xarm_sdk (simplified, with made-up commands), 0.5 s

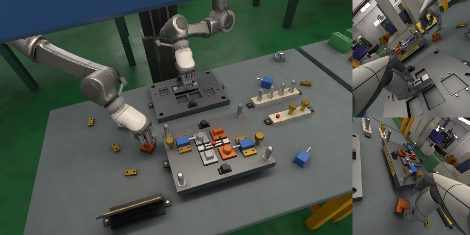R 611 -215 68, 0 0 -100, 75 67 0, 29, tips 13 19 134, 16 82 135, 7 47 80, -11 44 71. L 396 -5 66, 9 0 -100, -100 0 -9, 3, tips 16 -36 134, 18 -61 135, 7 -48 68, -11 -46 60. Base. Camera 1077 -161 643, -67 9 -74, 26 96 -11
right.set_servo_cartesian([610.8, -215.4, 67.6, -179.9, -0.2, 131.7])
right.set_gripper_position(239)
right.move_thumb(13.4, 19.2, 133.8)
right.move_index(16.3, 82.3, 135.3)
right.move_middle(6.9, 46.9, 80.3)
right.move_ring(-10.6, 43.7, 71.2)
left.set_servo_cartesian([396.2, -4.9, 66.1, -175.0, 0.0, -90.2])
left.set_gripper_position(23)
left.move_thumb(16.1, -35.7, 133.7)
left.move_index(17.9, -61.1, 135.2)
left.move_middle(7.1, -48.3, 67.9)
left.move_ring(-10.9, -46.4, 59.9)
base.move(0.0, 0.0, 0.0)

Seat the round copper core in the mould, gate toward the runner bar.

right.set_servo_cartesian([611.0, -216.3, 45.4, -179.9, -0.2, 131.7])
right.set_gripper_position(163)
right.move_thumb(14.6, 24.2, 133.8)
right.move_index(16.4, 73.7, 135.3)
right.move_middle(6.9, 46.9, 80.5)
right.move_ring(-10.6, 43.1, 70.8)
left.set_servo_cartesian([396.2, -4.1, 57.1, -174.6, 0.1, -87.5])
left.set_gripper_position(0)
left.move_thumb(21.2, -67.7, 119.7)
left.move_index(23.5, -30.2, 119.2)
left.move_middle(7.1, -48.3, 67.7)
left.move_ring(-10.8, -45.6, 60.5)
base.move(0.1, -0.1, 0.0)
